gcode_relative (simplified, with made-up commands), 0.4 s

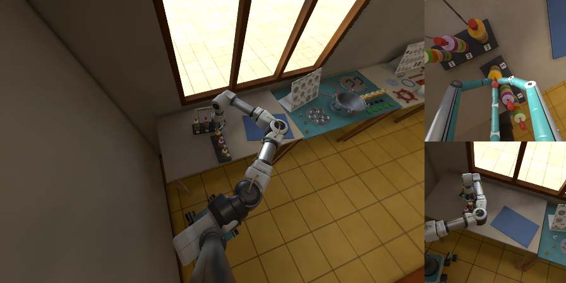R 519 -421 163, 0 0 -100, -98 -22 0, 13, tips 0 -13 199, 11 6 199, -11 6 199. Base. Camera 34 -48 1092, 40 -26 -88, -55 -83 0

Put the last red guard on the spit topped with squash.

G91 G1 X-0.3 Y0.0 Z-6.1 A0.0 B0.0 C0.0 S0.1
